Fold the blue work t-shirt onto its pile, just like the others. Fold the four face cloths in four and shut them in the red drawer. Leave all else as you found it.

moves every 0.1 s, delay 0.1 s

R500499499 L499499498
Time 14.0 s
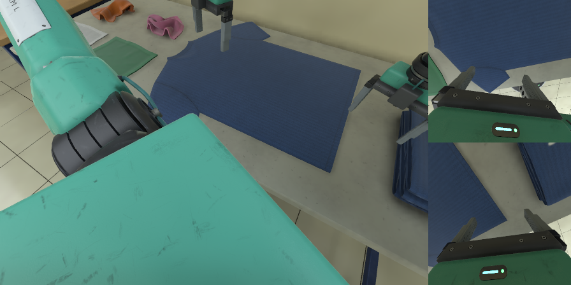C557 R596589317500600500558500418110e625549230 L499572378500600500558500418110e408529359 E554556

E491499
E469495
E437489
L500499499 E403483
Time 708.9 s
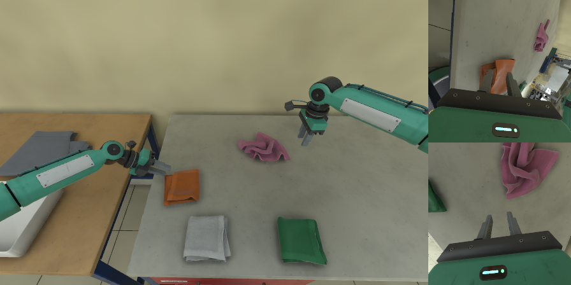C546 R586632376500600500500500600033e636572297 L453661362577563510562422508031e361601282 E500546

L509508500501500496500
L509505500
L510501500500500499500
L512499500
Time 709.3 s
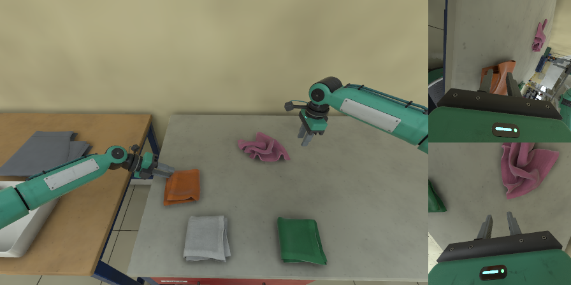C546 R586633376500600500500500600033e635572297 L457664362580559511559419508031e363605282 E500546

L514499500
L513499501
L512499501
L509500500
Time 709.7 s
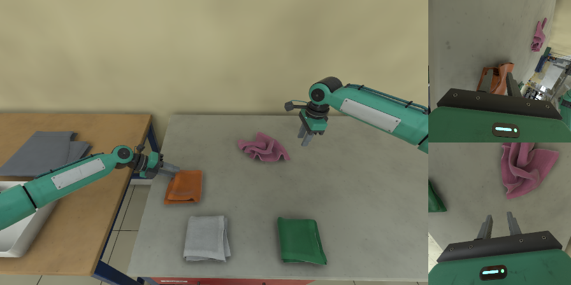C546 R586633376500600500500500600033e635572297 L462664363580559511559419508031e366606284 E500546

L506500499500500500493
L502500499
L500501499500500500492
L497503499
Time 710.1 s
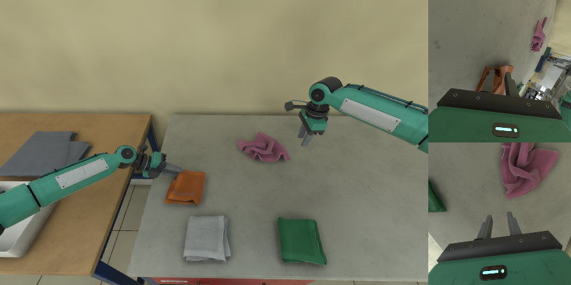C546 R586633376500600500500500600033e635572297 L464665363580559511559419508016e366607285 E500546

L496504499500500500494
L496504499
L497503499501500500495
L497502499500500500495
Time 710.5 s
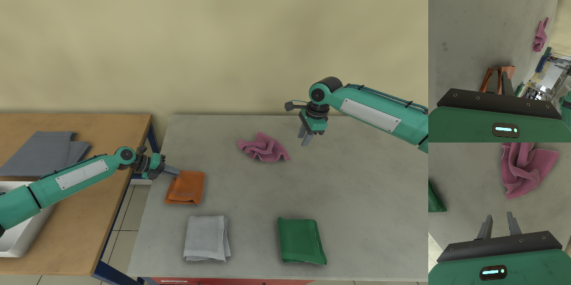C546 R586633376500600500500500600033e635572297 L463667363580559511559419508005e366608284 E500546

L498502499500500500500
hold
hold
L499500498500500500490
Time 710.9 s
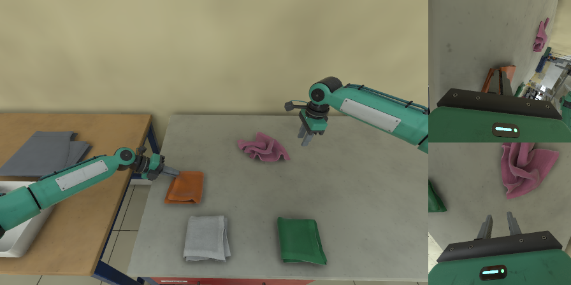C546 R586633376500600500500500600033e635572297 L462667363580559511559419508005e366608284 E500546

hold
L500500499
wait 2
L495499498
L491499496
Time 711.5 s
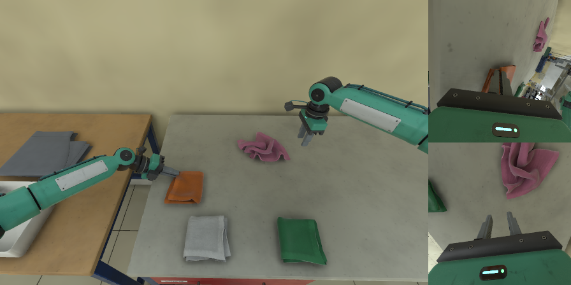C546 R586633376500600500500500600033e635572297 L462667363580559510559419508004e366608284 E500546

L489500495
L490500496
L491500497
L492500497
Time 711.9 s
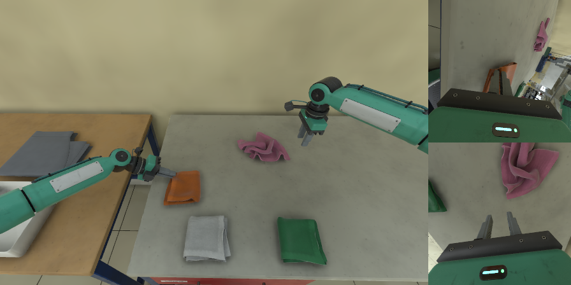C546 R586633376500600500500500600033e635572297 L458667361580559511558419508004e364607281 E500546

L493499497
L494499497
Le499497501
L498500499
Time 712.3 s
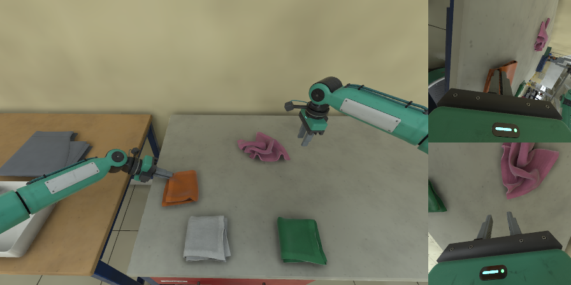C546 R586633376500600500500500600033e635572297 L455667360580559511559419508004e363606280 E500546

L499499499
L499499499500500500510
L500499499500500500505
L500498499
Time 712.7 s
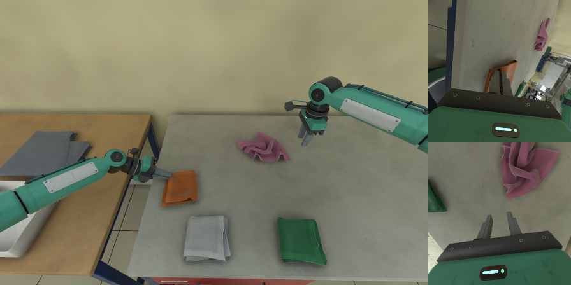C546 R586633376500600500500500600033e635572297 L455667360580559511558419508014e362606280 E500546

L500498499
L500497499500500500504
L497497499
L492497499
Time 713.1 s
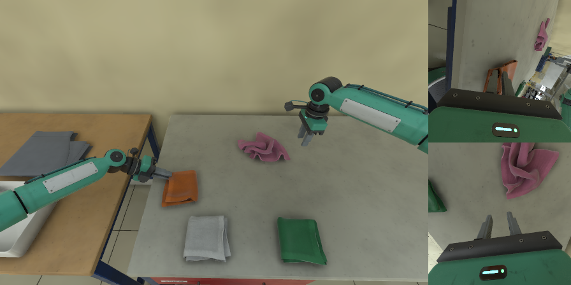C546 R586633376500600500500500600033e635572297 L455667360580559510558419508013e362606280 E500546

L487497498
L484497497
L486496497
L490495498501501501505
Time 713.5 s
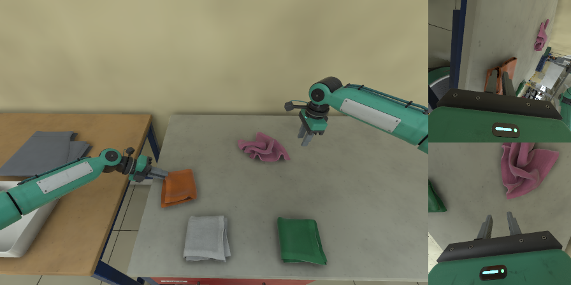C546 R586633376500600500500500600033e635572297 L449666360580559510558419508013e360604278 E500546

L495494499503504506500
L499492500506508511509
L502488502507510514500
L502485503507511515504
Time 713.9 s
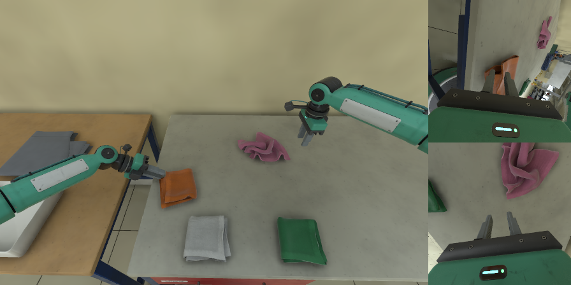C546 R586633376500600500500500600033e636572297 L447663360574566508567426499022e359600280 E500546

L503482504506511515500
L503480504506510515504
L505477506507510515500e506481521
L506475506507511515504
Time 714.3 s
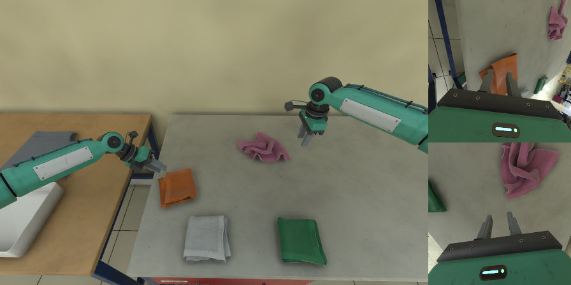C546 R586633376500600500500500600033e635572297 L449656362559580505580442482030e361592288 E500546

L509472508507511515500
L510473507506510514500
L507483504504506509500
L503493501
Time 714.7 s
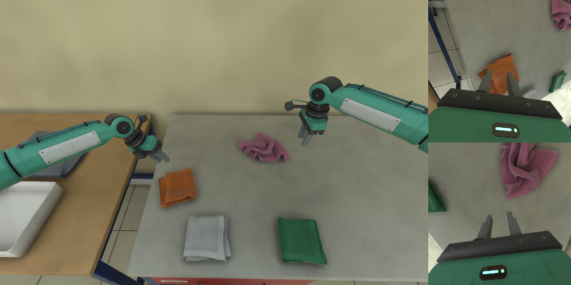C546 R586632376500600500500500600033e635572297 L452645365543590506586462465034e364586296 E500546

hold
hold
L501504489498496502503
L502507479497491504500
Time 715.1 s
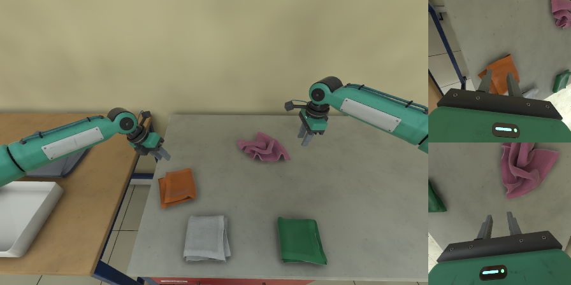C546 R586632376500600500500500600033e636572296 L452645365541591506586463465034e364586296 E500546

L502509475496489505500
L501509476496488506500
L502510478496489506500
L502510480496489506504e502500502
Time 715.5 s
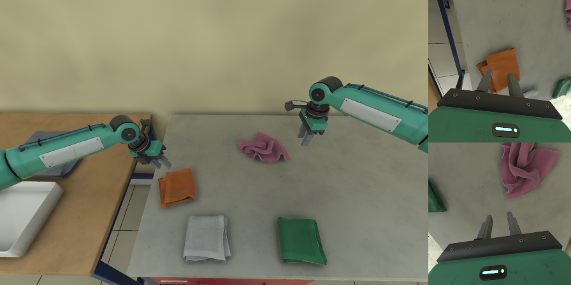C546 R586632376500600500500500600033e635572297 L453649356533594507593469481037e363586294 E500546

L502509482496489506500e503499504
L502509482496489506500
L501510484496489505500
L501510486496489505503
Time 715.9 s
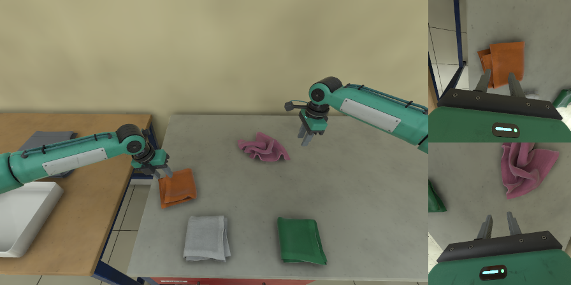C546 R586633376500600500500500600033e635572297 L454653349525597506597475496041e364586294 E500546

L501510489496489506500
L501510491496489506500
L500511493496489506500
L500511495496489505500
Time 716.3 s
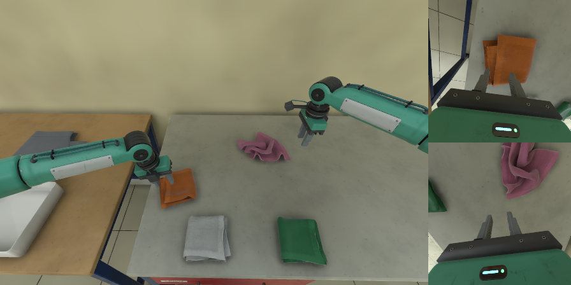C546 R586632376500600500500500600033e635572297 L454658344515599504598485515044e367589297 E500546

L500511497498493503500
L500511498499498501503
L500511499
L500510500
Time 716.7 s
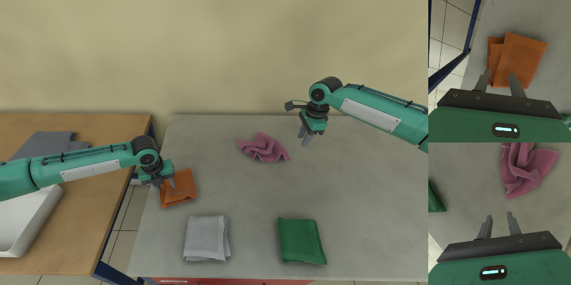C546 R586632376500600500500500600033e635572297 L454663343511599502597489524047e369592298 E500546

L500511499
L500511499
hold
L499501499501500500497
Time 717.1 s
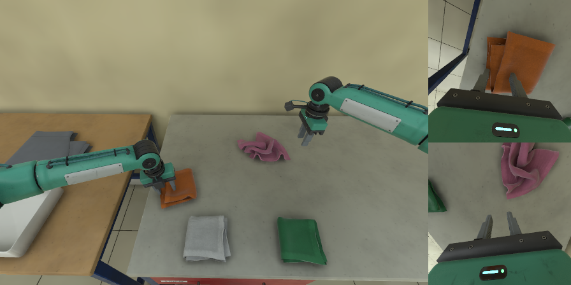C546 R586632376500600500500500600033e635572297 L454668343511599502597489523047e369594297 E500546

L499499499501500500496
hold
L500500499500500500503
hold
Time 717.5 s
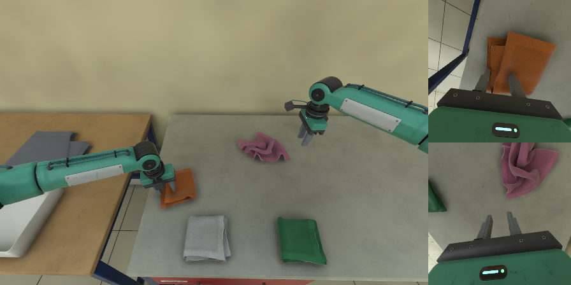C546 R586632376500600500500500600033e635572297 L454668343511599502597489523043e369594297 E500546

L500499499
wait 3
L500501499
L500503499
L500503499
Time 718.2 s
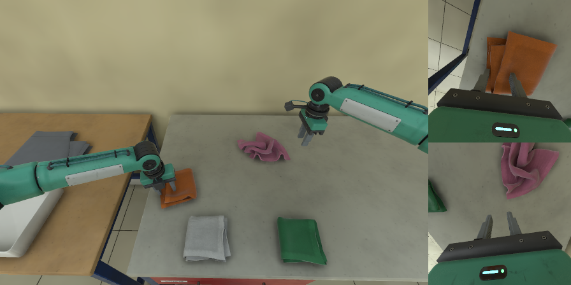C546 R586632376500600500500500600033e635572297 L454668343511599502597489523046e369594297 E500546

hold
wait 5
L500500499500500500494
hold
L501500500500500500490
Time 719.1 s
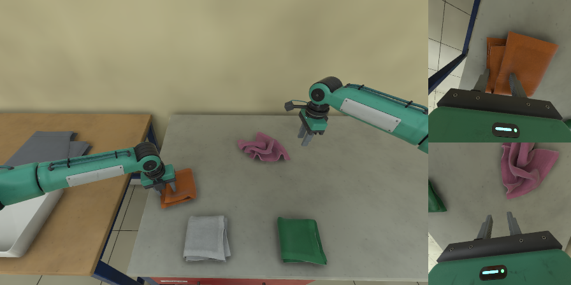C546 R586632376500600500500500600033e635572297 L454669343511599502597489523040e369594297 E500546

L502500500500500500493
L503500500500500500490
L503500500
L503500500500500500494
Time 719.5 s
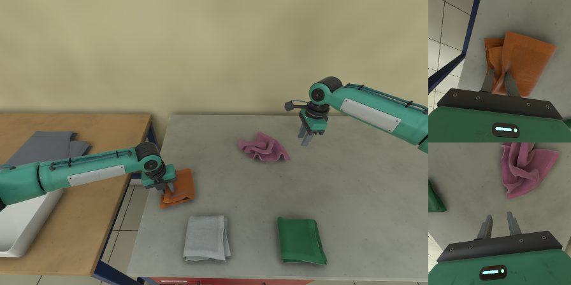C546 R586632376500600500500500600033e635572297 L455669344511599502597489523026e370595298 E500546

L504500500
L504500500500500500493
L504499500
L504500500500500500494
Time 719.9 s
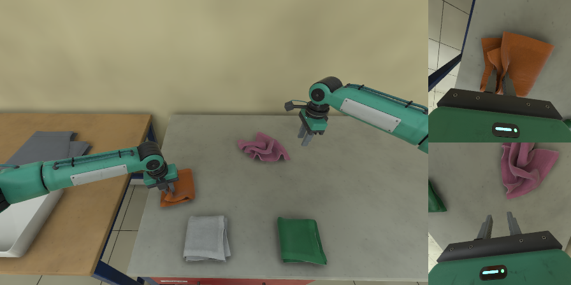C546 R586632376500600500500500600033e635572297 L457669344511599502597489523015e372595299 E500546

L504500500
L503500500500500500494
L502500500500500500494
L501500500500500500495
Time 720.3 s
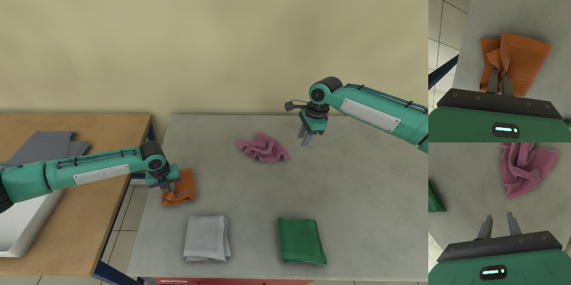C546 R586632376500600500500500600033e635572297 L458669344511599502597489524009e373595300 E500546

L501500500500500500495
L500500500500500500495
hold
hold
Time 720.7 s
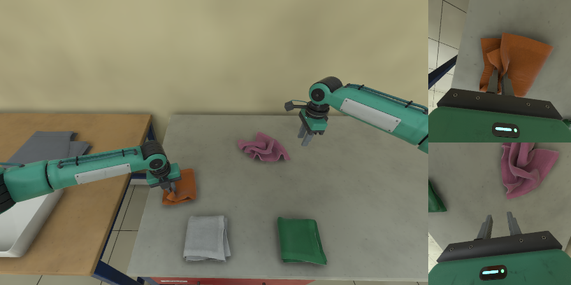C546 R586632376500600500500500600033e635572297 L459669345511599502597489524009e373595300 E500546

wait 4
L501494500
L502488500
L503485500
L503485500
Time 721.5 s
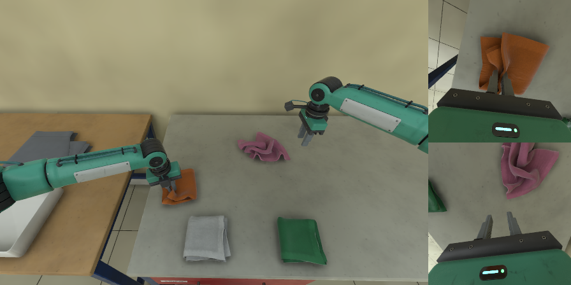C546 R586633376500600500500500600033e635572297 L459665345511599502597489524009e373594301 E500546

L503485499
L502486499
L501491500
hold
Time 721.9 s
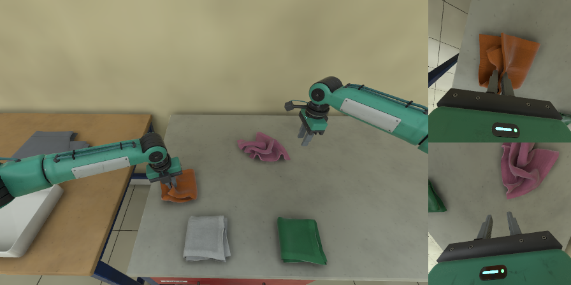C546 R586632376500600500500500600033e635572297 L460660345511599502597489524009e373593301 E500546

hold
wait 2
L499506498
L498512498
L497515498
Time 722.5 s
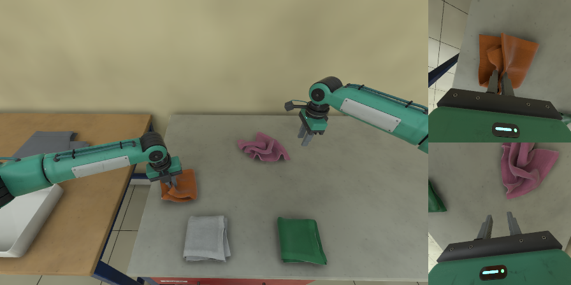C546 R586632376500600500500500600033e635572297 L460662345511599502597489524009e373594301 E500546

L497512498501500500500
L497509498
L496506498500500500510
L496503498
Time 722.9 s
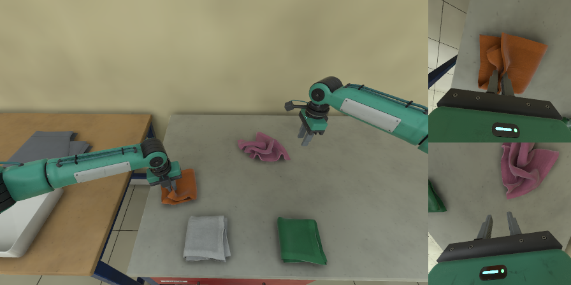C546 R586632376500600500500500600033e635572297 L459667345511599502597489524009e373595300 E500546

L496501498500500500503
L496499498
L496499498500500500509
L496499498
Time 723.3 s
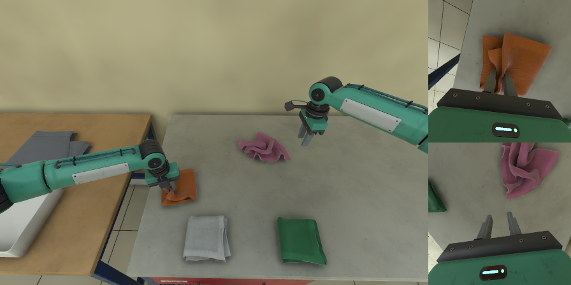C546 R586633376500600500500500600033e635572297 L458667344511599502596489524018e372595299 E500546

L496498498500500500518
L495498498
L495497498
L494496498501500497500
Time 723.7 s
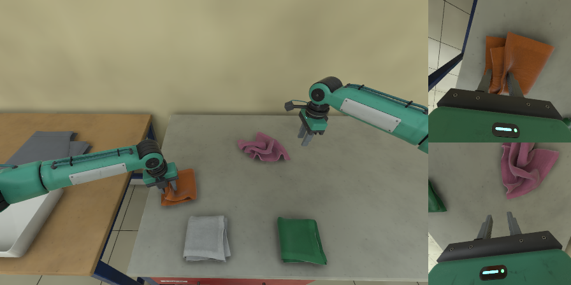C546 R586633376500600500500500600033e635572297 L456667344511599502596489524036e370595298 E500546

L494494497502500494500
L493491497503500492500e484493486
L492488497503500492500
L491487497502500492500
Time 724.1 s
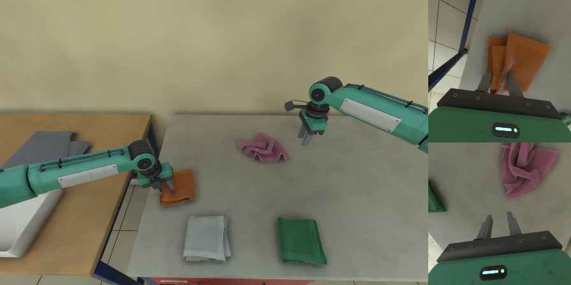C546 R586632376500600500500500600033e635572297 L454665343518598504596482523036e366593294 E500546

L492488497502500492500
L492491497502500492500
L492493498503500491500
L492496499503500489500
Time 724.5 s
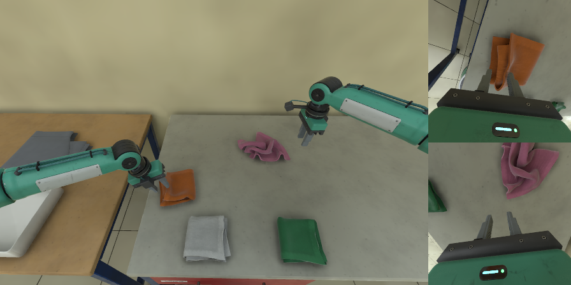C546 R586633376500600500500500600033e635572297 L450660342530595508592469523036e357590285 E500546

L492498500503500487497
L491499502503500486500
L491500502504500486500
L492500504504500486500
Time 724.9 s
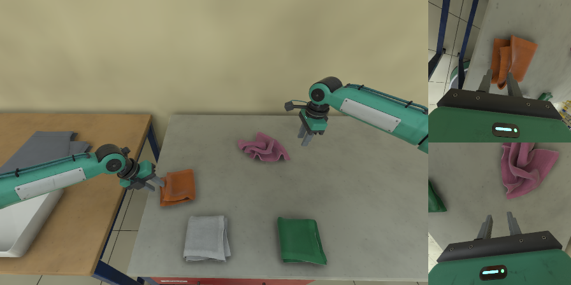C546 R586633376500600500500500600033e635572297 L447659343545589511586454521033e353589278 E500546

L492500505504500486500
L492500506504500486500
L491501507504500486500
L491501508503500486500
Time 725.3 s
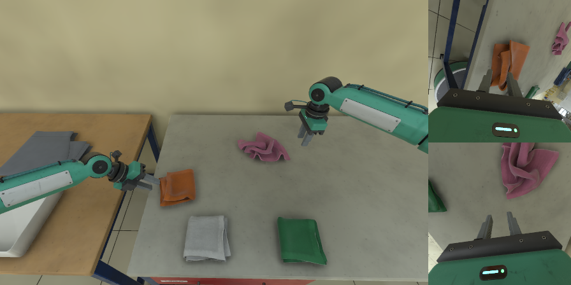C546 R586633376500600500500500600033e635572297 L443660345564575516573434517033e349591269 E500546

L492501508503499487500
L495500505503499492500
hold
hold
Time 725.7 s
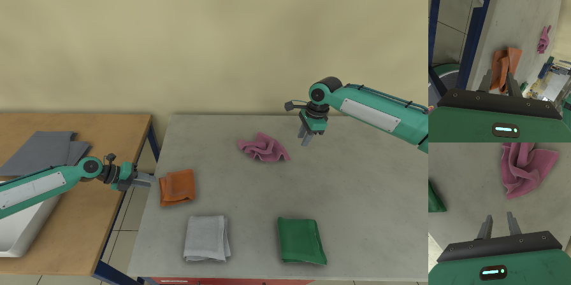C546 R586633376500600500500500600033e636572297 L441660348574565519563424515033e349593266 E500546

hold
hold
L506499494500500498497
L512499488500500496500
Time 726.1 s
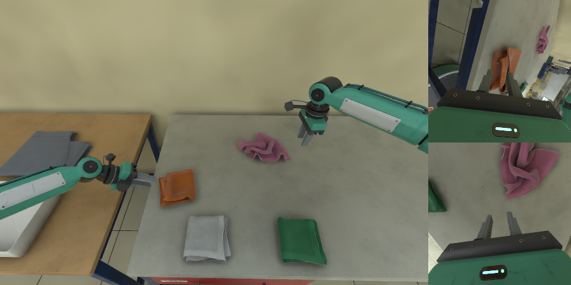C546 R586633376500600500500500600033e635572297 L441660348575564519562423515030e349594266 E500546

L514499486501500496500
L514499487501501496500e501503499
L514499490501501496500e502504501
L514499492501500496500e502506500
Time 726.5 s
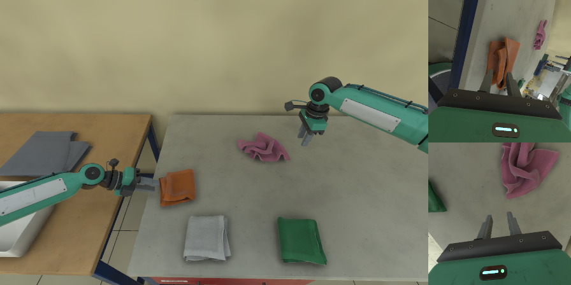C546 R586633376500600500500500600033e635572297 L446660343578560519558420514030e349595265 E500546

L513499494501500496497e503508500
L512499495500500496500e504508501
L513499497500500497500e505507504
L513499500e505505508
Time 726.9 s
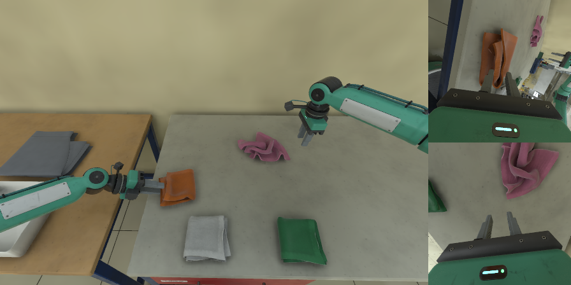C546 R586633376500600500500500600033e635572297 L452660341581555519553416514027e350598265 E500546

L514499501
L513499502
L513499502
L511499502
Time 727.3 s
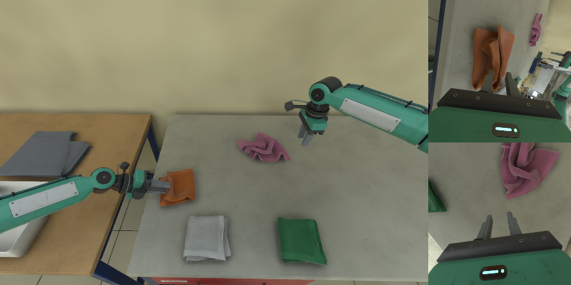C546 R586632376500600500500500600033e635572297 L458660342582555519553416513027e352599268 E500546

L508499502
L505500501500500500494
hold
L500500499500500500490
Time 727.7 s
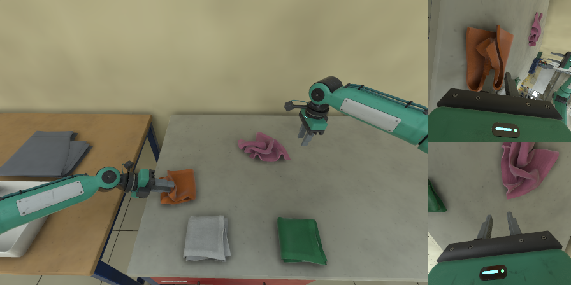C546 R586632376500600500500500600033e635572297 L460660343582555519553416513021e353600270 E500546

L499500499
L498500499501500500495
L498501498
L498501498500500500495
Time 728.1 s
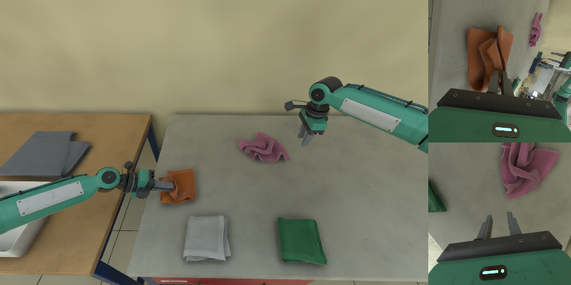C546 R586632376500600500500500600033e635572297 L460661343582554520553416513008e353600270 E500546

hold
L499500499
hold
hold
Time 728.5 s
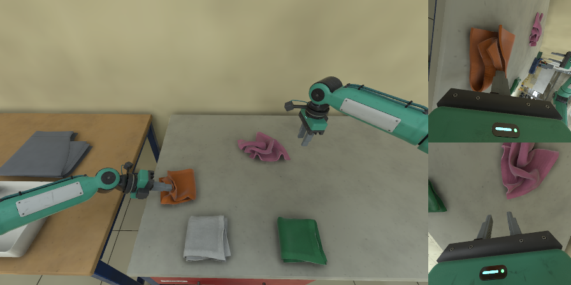C546 R586632376500600500500500600033e635572297 L459661343582554519553416513000e353600269 E500546

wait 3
L501494500500500499515
L503489500501500499530
L503488500501500498500
L503489500501500498520
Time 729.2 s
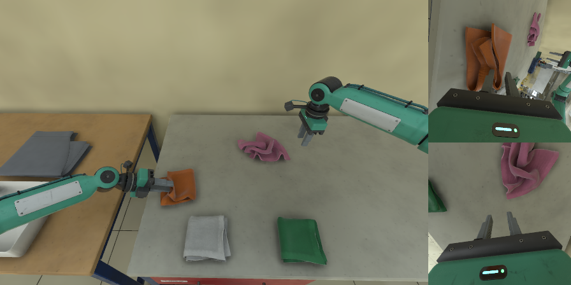C546 R586632376500600500500500600033e635572297 L460658343582553520552415513030e353600269 E500546

L503491500
L504492500501500498515
L504494500
L504496500
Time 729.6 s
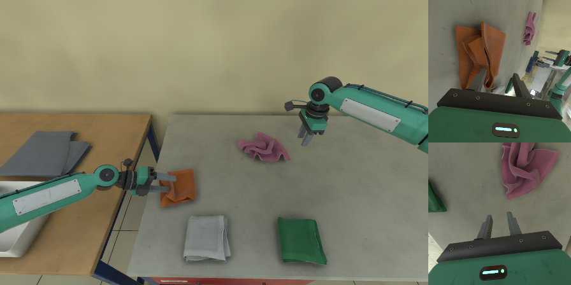C546 R586632376500600500500500600033e635572297 L461655343584551520549414512060e353600269 E500546

L504498500499500506500
L504500499497500512500
L504500500496500516500
L505502500495500516497e507483527
